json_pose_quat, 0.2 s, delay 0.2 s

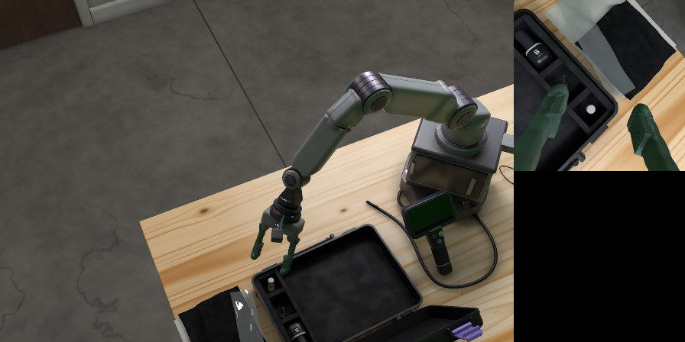R 450 -318 158, 52 -8 -85, -15 -99 0, 60. Camera 1090 -36 1505, -52 -25 -82, -38 92 -4
{"arm": {"position": [0.450, -0.318, 0.158], "rotation": [0.022, 0.959, -0.070, 0.275], "gripper": 0.060}}

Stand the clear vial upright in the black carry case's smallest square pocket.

{"done": true}
